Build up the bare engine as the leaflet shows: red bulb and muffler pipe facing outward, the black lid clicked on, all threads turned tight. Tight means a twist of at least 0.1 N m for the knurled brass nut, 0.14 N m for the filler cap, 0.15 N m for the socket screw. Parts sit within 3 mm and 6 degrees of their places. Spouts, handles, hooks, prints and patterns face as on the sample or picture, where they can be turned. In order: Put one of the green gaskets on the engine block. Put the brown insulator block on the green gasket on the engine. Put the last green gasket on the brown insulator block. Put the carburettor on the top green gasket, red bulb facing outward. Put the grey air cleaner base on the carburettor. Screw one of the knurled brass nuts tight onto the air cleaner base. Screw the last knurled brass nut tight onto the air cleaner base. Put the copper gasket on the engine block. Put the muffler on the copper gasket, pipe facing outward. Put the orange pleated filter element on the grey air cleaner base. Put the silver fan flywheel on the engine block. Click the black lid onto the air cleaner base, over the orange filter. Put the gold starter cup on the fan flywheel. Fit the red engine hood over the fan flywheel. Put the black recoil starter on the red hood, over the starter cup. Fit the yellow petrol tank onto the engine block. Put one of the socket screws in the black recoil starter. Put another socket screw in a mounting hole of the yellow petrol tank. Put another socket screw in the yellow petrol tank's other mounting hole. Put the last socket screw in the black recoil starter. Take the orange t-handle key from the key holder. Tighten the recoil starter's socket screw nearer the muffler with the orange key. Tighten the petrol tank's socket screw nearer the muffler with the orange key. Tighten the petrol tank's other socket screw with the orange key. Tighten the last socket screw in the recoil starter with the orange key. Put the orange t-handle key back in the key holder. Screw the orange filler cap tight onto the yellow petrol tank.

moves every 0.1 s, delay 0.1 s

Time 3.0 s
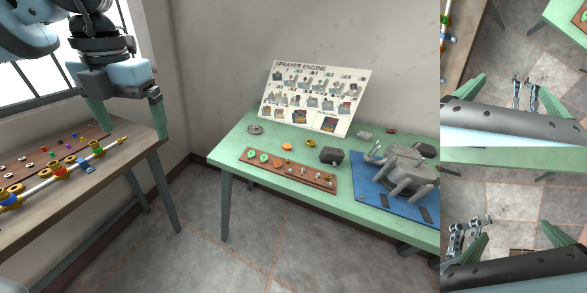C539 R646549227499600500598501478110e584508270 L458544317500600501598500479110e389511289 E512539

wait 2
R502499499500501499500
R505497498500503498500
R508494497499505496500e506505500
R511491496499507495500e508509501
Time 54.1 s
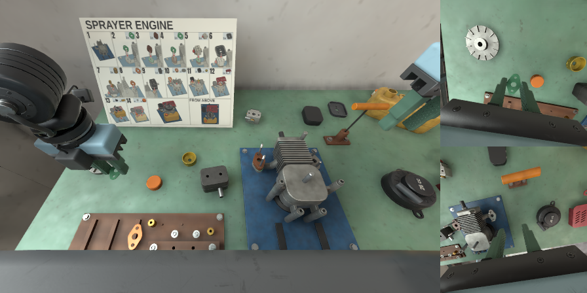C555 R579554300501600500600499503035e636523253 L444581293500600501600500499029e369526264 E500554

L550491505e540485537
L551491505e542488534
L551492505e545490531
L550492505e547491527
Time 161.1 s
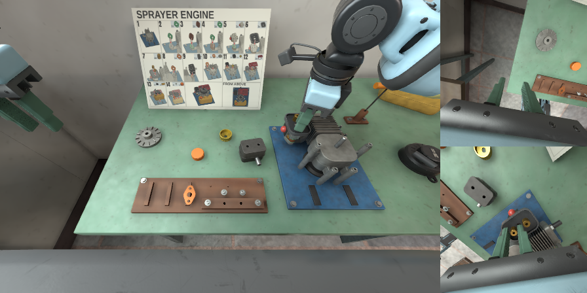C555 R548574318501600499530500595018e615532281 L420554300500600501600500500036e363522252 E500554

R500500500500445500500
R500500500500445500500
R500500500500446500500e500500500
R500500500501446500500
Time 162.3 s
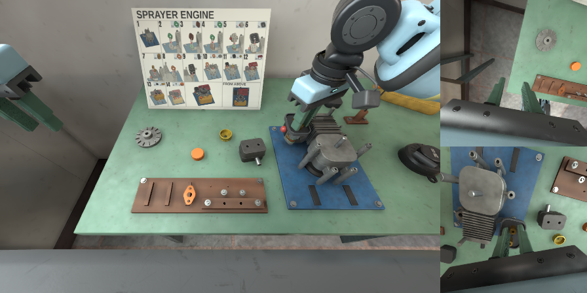C555 R548574318501600500417501444018e614535282 L420554301500600501600500500036e363522252 E500554

R500501500500475500500
R500500500500493500500
hold
R500500500500500500482
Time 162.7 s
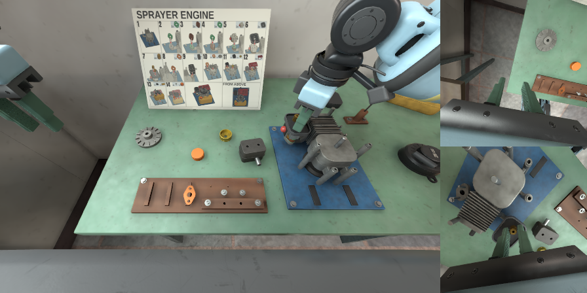C555 R548574318501600500439500421018e614536282 L420554301500600501600500500036e363522253 E500554

hold
hold
hold
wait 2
R500500500500523500500
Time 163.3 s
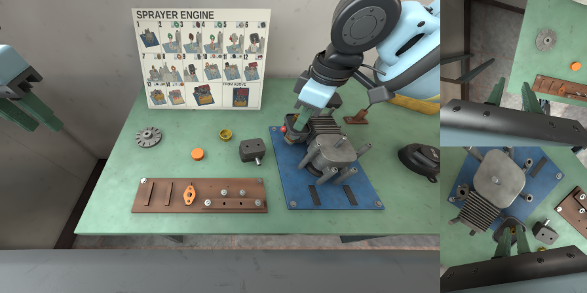C555 R548574318501600500439500421012e614536282 L420554301500600501600500500036e363522252 E500554

R500500500500546500500e501495499
R500500500500554500500
R499500500500554500500
R499500500500554500500
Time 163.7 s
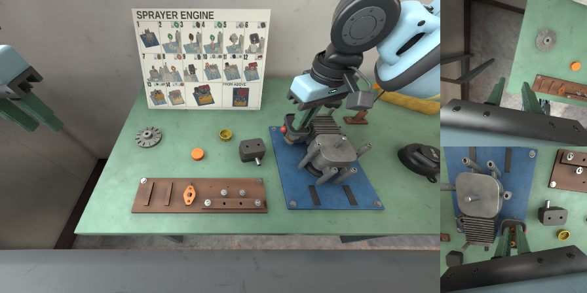C555 R548574318501600499404501473012e614535282 L420554301500600501600500500036e363522253 E500554

R499500499500554500500e501496499
R499500499500555500500
R498500499500555500500
R498500500500554500500
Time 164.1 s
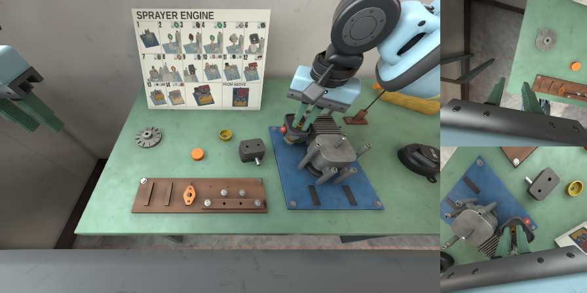C555 R548575318501600500415501553012e614534281 L420554301500600501600500500036e363522252 E500554

R498500500500554500500e500497500
R498500500500554501500
R498500501501555501500
R499500501501555500500e501496499
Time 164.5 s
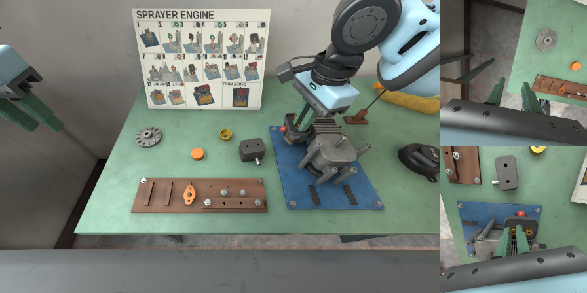C555 R548574318501600499480501598012e614533281 L420554301500600501600500500036e363522253 E500554

R499500501500554500500
R499500501500554500500
R499500501500555500500e501495499
R499500501501555501500
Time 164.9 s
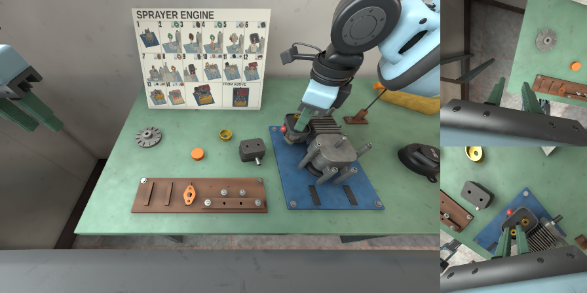C555 R548574318501600499558500581012e614532281 L420554301500600501600500500036e363522253 E500554

R499500501501555501500
R499499501500555500500
R499499501500555500500e498496501
R499499501500554500500
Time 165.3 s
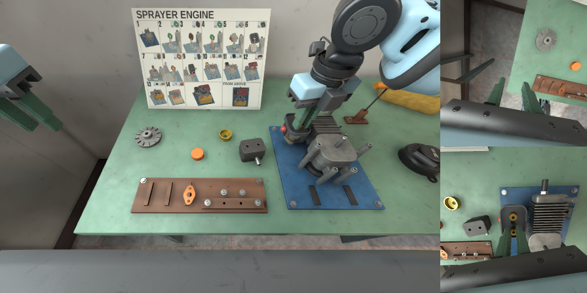C555 R548574318501600499599499512012e615531281 L420554300500600501600500500036e363521253 E500554

R499499501501554501500
R499499501501555500500e501496499
R498499501501555500500
R498499501501555500500e500494500
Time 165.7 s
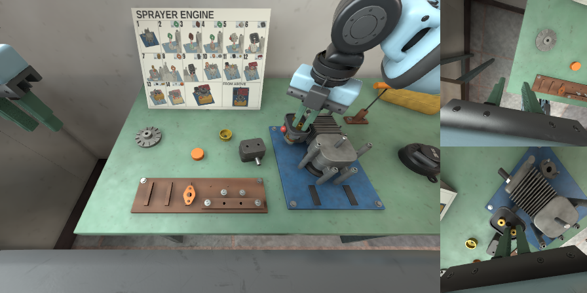C555 R548574318501600499576498435012e615529281 L420554300500600501600500500036e363521253 E500554

R498499501501554501500
R498499501501554501500
R498499501500551501500e499494499
R498499501500532501500
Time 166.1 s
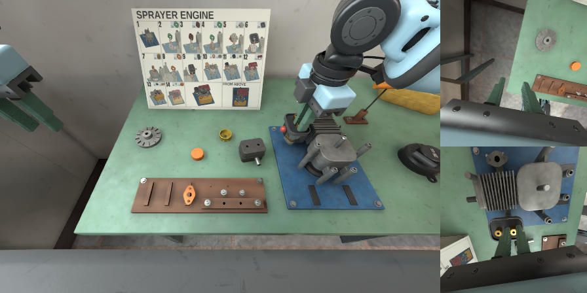C555 R548575318501600499505499400012e615528280 L420554301500600501600500500036e363522253 E500554

hold
hold
R498499501501500500500
hold
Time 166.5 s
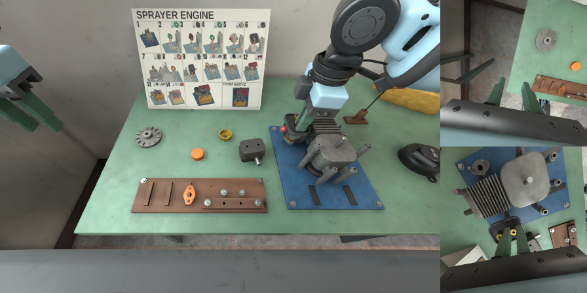C555 R548575318501600499486499401012e615527280 L420554301500600501600500500036e363522253 E500554

hold
R500500500500500500500
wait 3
R499500500500500500510
R499500500500500500506
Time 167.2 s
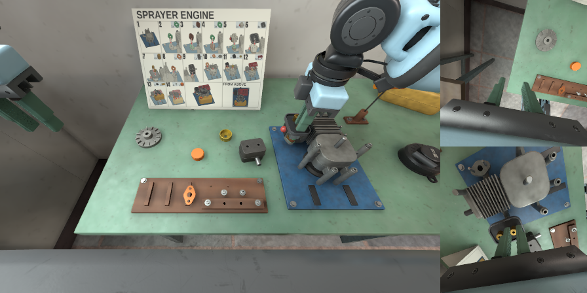C555 R548575318502600499486500401012e615526280 L420554301500600501600500500036e363522253 E500554

hold
hold
R501500500500498500500
R500500501500481501500
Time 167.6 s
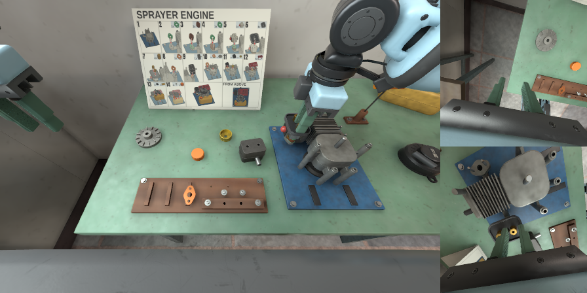C555 R548575318502600499486500401022e615526280 L420554301500600501600500500036e363522252 E500554

R499499501500461501500
R499499500500450500500
R500500500500447500500e500501501
R500500500500446500500
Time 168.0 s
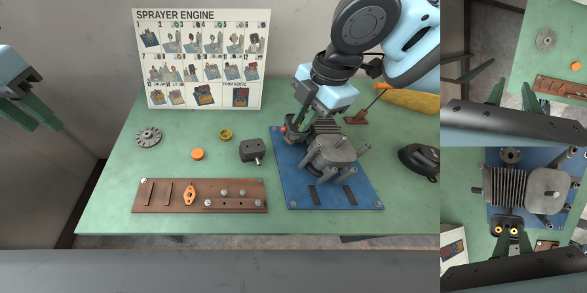C555 R548574318501600500543499410018e615528281 L420554301500600501600500500036e363522252 E500554

R500500500500446500500
R500500500500445500500
R500500500500445500500e499501501
R500500500500445500500
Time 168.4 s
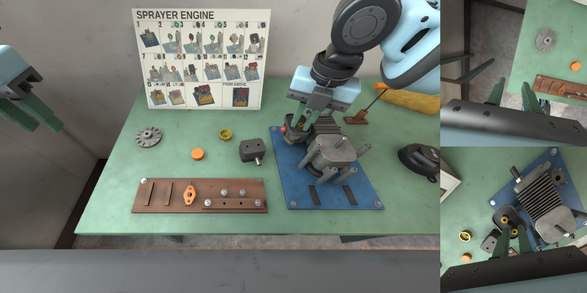C555 R548574318501600500596499471018e615530281 L420554301500600501600500500036e363521252 E500554

R500500500500446500500
R500500500500446500500e500501500
R500500500500445500500
R500501500500445500500
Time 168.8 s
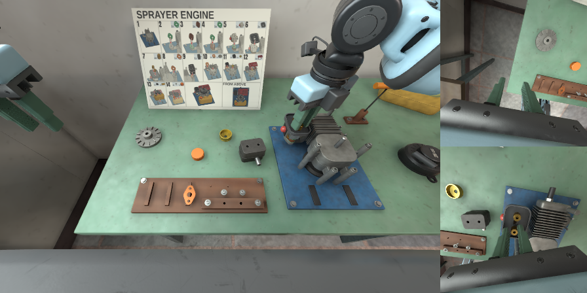C555 R548574318501600500587500550018e615531281 L420554301500600501600500500036e363522253 E500554

R500501500500445500500
R500500500500445500500e499501501
R500500500500446500500
R500500500500446500500
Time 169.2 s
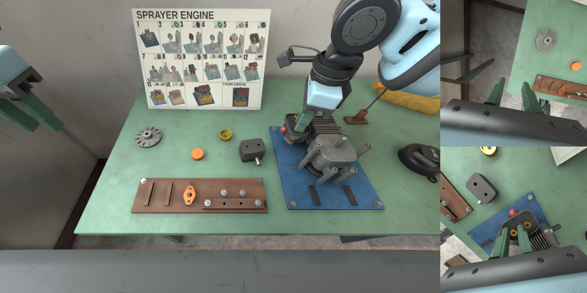C555 R548574318501600499522501598018e615532281 L420554300500600501600500500036e363521252 E500554

R500499500501445500500e500502500
R500500500500445500500
R500500500500445500500
R500501500500445500500e500501500
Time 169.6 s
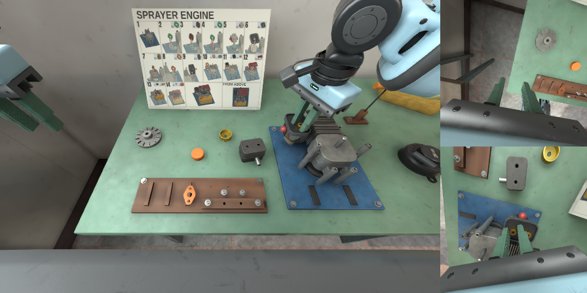C555 R548574318501600499443501582018e614533281 L420554301500600501600500500036e363521253 E500554

R500500500500446500500
R500500500500446500500
R500501500500445500500
R500500500500445500500e500500500
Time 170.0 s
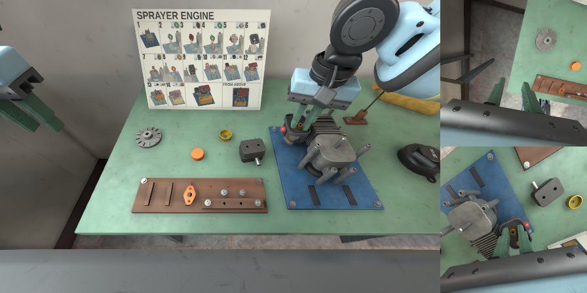C555 R548575318501600499401501515018e614535282 L420554301500600501600500500036e363522253 E500554

R500500500500445500500
R500500500500446500500
R500500500500446500500
R500500500500462500500e502501499
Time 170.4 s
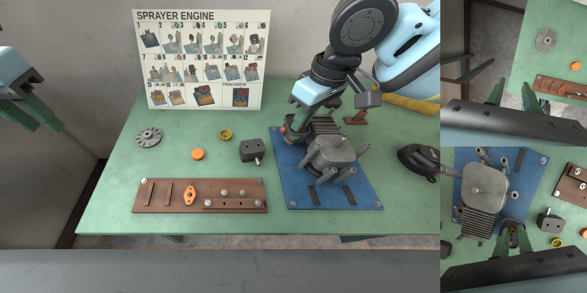C555 R548575318501600499422501437018e614536282 L420555301500600501600500500036e363522253 E500554

R500501500500484501500
hold
R500501500500500500500
R500500500500500500482
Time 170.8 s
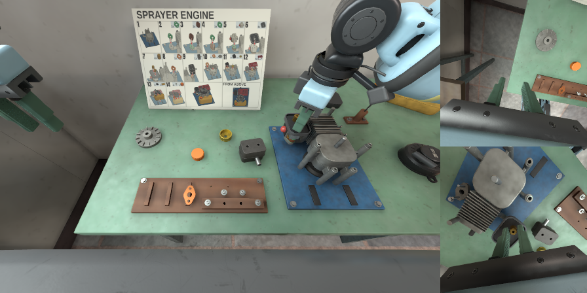C555 R548575318500600499440500420018e614536282 L420554301500600501600500500036e363522253 E500554

R500500500
hold
hold
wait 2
R500500500500523500500
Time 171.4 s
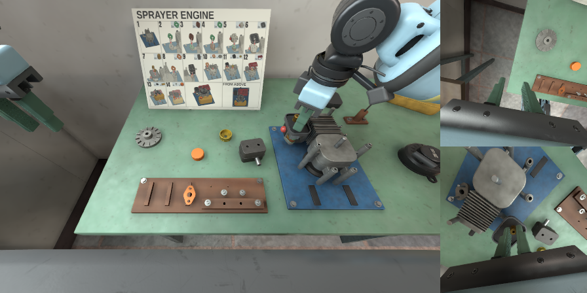C555 R548575318500600499440500420012e614536282 L420554301500600501600500500036e363522252 E500554

R500500500500546500500e500498500
R500500500500554500500
R500500499500552500500
R499500499500540500500e501496499
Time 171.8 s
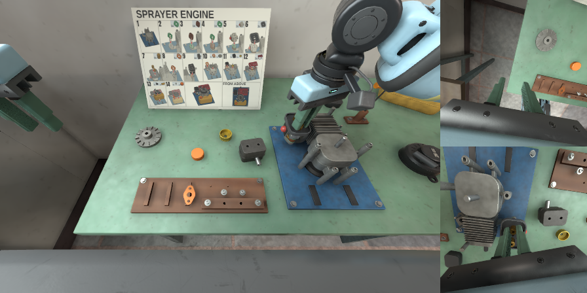C555 R548574318500600500404500472012e614535281 L420554300500600501600500500036e363521252 E500554

R499500499500526500500
R499500499500519500500
R499500499499518500500
R499500499499518500500
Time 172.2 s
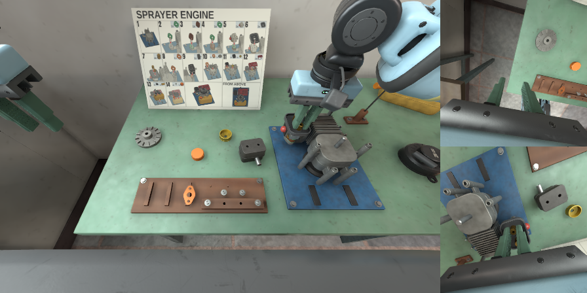C555 R548575318501600500401501512012e615534281 L420554300500600501600500500036e363521252 E500554

R499500499500520500500
R498500499500533500500
R498500499500547500500e500497500
R498500499500553501500
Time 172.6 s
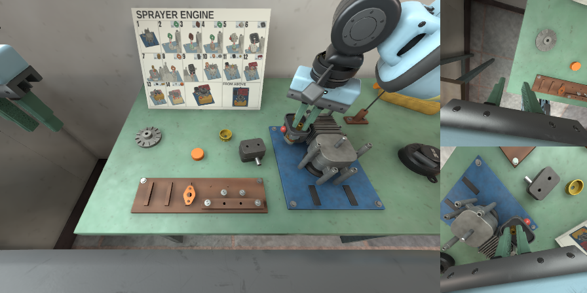C555 R548575318501600500415501553012e614534281 L420554300500600501600500500036e363521252 E500554

R498500500500554501500
R498500500500554500500e501496499
R499500501500554500500
R499500501500554501500
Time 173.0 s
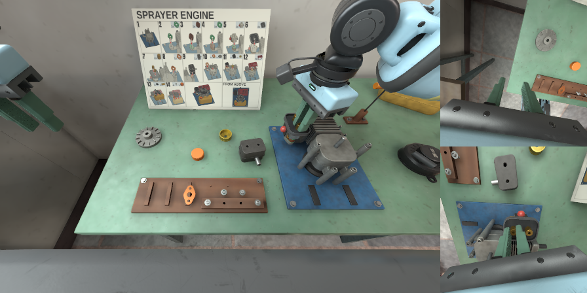C555 R548575318501600500480501598012e614534281 L420554301500600501600500500036e363522253 E500554

R499500501500555501500e500498500
R499499501500555500500
R499499501500555500500
R499499501501555500500e499495500
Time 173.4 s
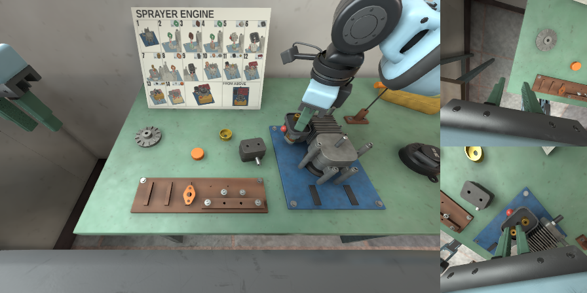C555 R548574318501600499559500581012e615532281 L420553300500600501600500500036e363521253 E500554

R499499501501555500500
R499499501501555501500
R499499501501554501500e502496498
R499499501500554500500
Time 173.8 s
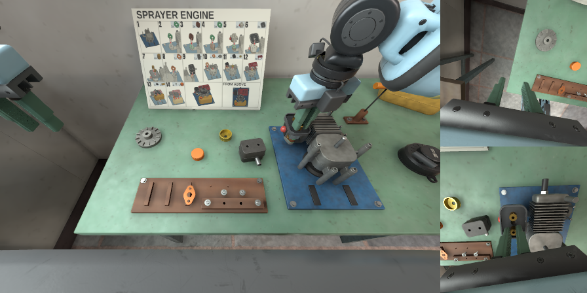C555 R548575318501600499599499512012e615531281 L420554301500600501600500500036e363522253 E500554

R499499501500555500500
R499499501501555500500e501495499
R499499501501555500500
R499499501501555500500
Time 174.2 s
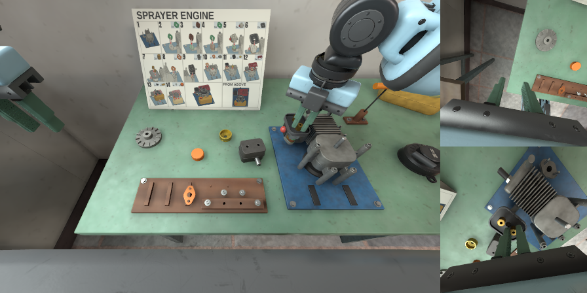C555 R548575318501600499576499435012e615529281 L420554301500600501600500500036e363522253 E500554

R499499501501555501500e500496500
R499499501501555501500
R499499501500551500500
R499499501500532500500
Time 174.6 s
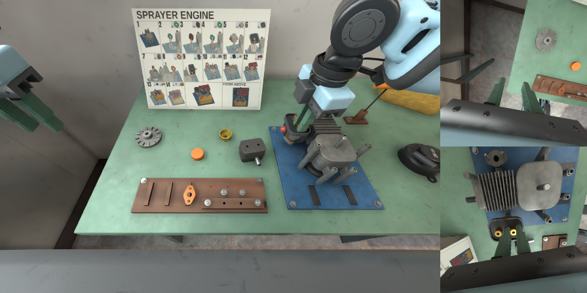C555 R548575318501600500505499400012e615528280 L420554301500600501600500500036e363522253 E500554

R500500500500482500500
hold
hold
hold
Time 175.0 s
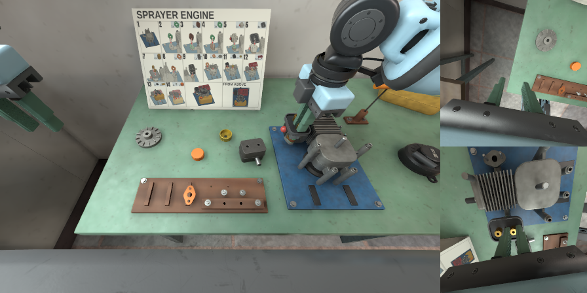C555 R548575318501600499512499401012e615529281 L420554301500600501600500500036e363522252 E500554

hold
R500500500500500500510
R500500500500500500506
hold
hold
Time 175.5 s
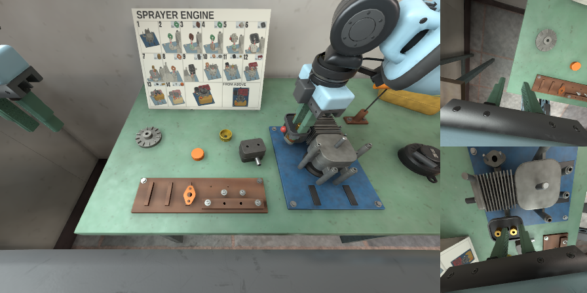C555 R548575318501600499512499401021e615529281 L420554301500600501600500500036e363522253 E500554

R500500500500490500500e501496500
R500500500500473500500
R500500500500461500500
R500500500500457500500
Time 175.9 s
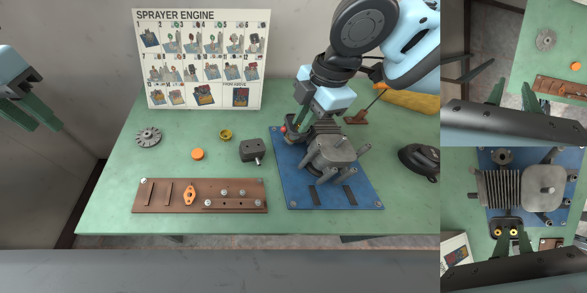C555 R548575318501600499530499405018e615528280 L420554301500600501600500500036e363522253 E500554

R500500500500457500500
R500500500500457500500e500500500
R500500500500457500500
R500500500500457500500
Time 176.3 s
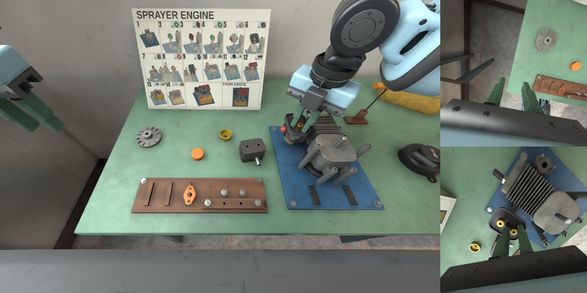C555 R548575318501600500582499442018e615530281 L420554301500600501600500500036e363522252 E500554

R500500500500466500500
R500500500500484500500
hold
hold
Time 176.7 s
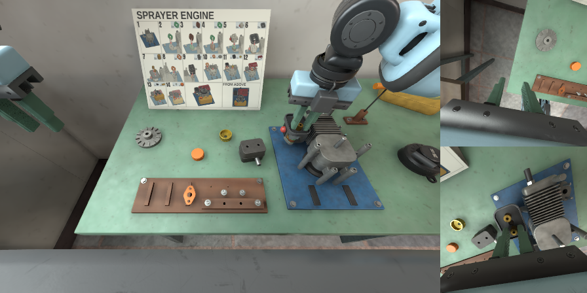C555 R548575318501600500599499486018e615531281 L420554301500600501600500500036e363522252 E500554

R500500500500500500482
hold
hold
hold
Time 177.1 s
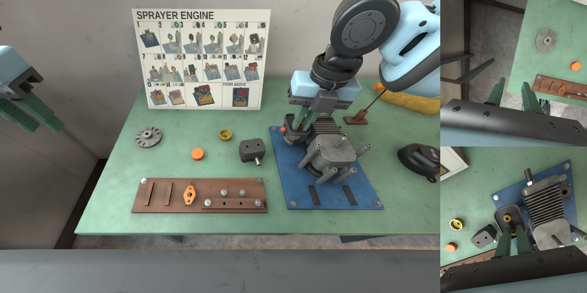C555 R548575318501600500599499486013e615531281 L420554301500600501600500500036e363522253 E500554

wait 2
R500500500500514500500
R500500500500527500500
R500500500500532500500e501496499
R500500500500531500500
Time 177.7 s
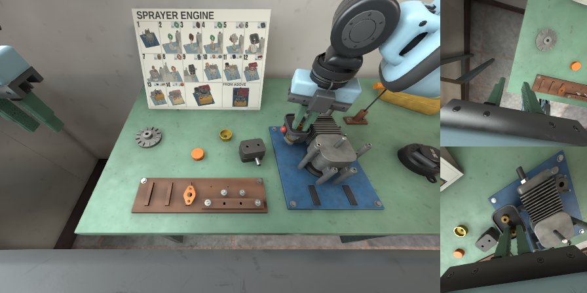C555 R548575318501600500594499467013e615531281 L420554301500600501600500500036e363522253 E500554

R500500500500524500500
R500500500500515500500
R500500500500511500500
R500500500500511500500
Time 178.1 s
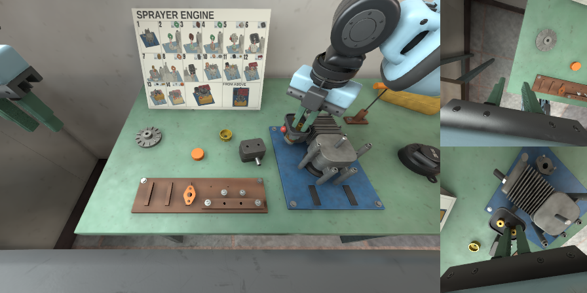C555 R548575318501600500577499436012e615530281 L420554301500600501600500500036e363522252 E500554

R500500500500500500500
hold
hold
hold
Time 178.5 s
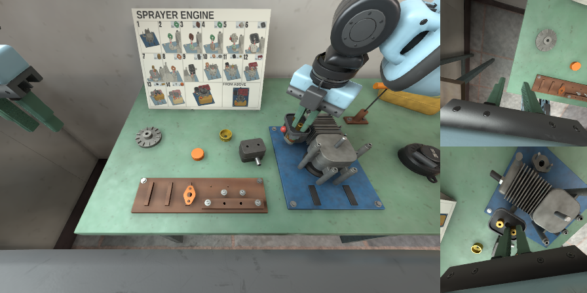C555 R548575318501600500574499433012e615530281 L420554301500600501600500500036e363522253 E500554

hold
R500500500500501500500
R500500500500509500500
R500500500500517500510
R500500500500513500506
R500500500500505500500
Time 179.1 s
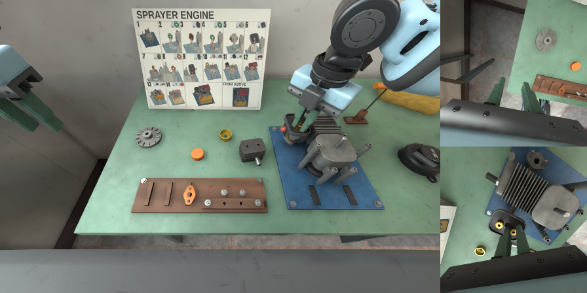C555 R548575318501600500565499424012e615530281 L420554301500600501600500500036e363522253 E500554

hold
hold
hold
R498490499
R494482496500498500500
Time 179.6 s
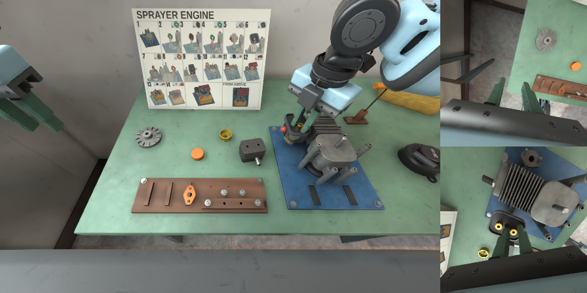C555 R548575318501600500561499421018e615530281 L420554301500600501600500500036e363522253 E500554

R480486489500492500500
R465497482500486500500e480494513
R458506479500483500500e477497516
R458511478500483500522e473502517
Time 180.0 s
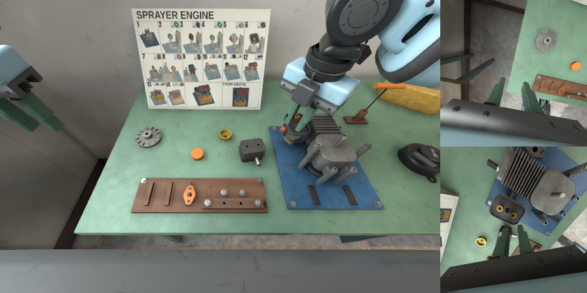C555 R540570313501600500570499429018e610527284 L420554301500600501600500500036e363522253 E500554

R458514478500484500500e472504517
R458514478500484501500e470504516
R458514477500483500500
R458513478500483500500
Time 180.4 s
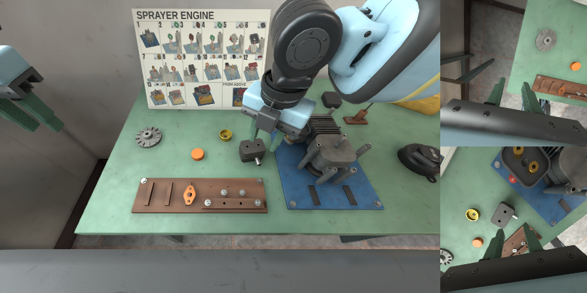C555 R522576303501600500586499448040e597529292 L420555301500600501600500500036e363522253 E500554

R458514478500483500500
R458513478500484501500
R458513478500484501500
R458514478499483500500e456503507
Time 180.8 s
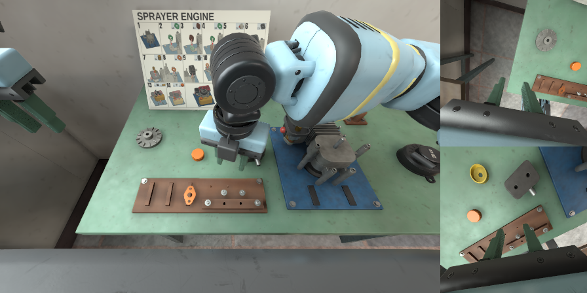C555 R503582294501600501596499472040e580532298 L420555301500600501600500500036e363522253 E500554

R458514478500483500500e457505505
R460513479500485501500e459507502
R472512485500489501500
R485511492500494500500
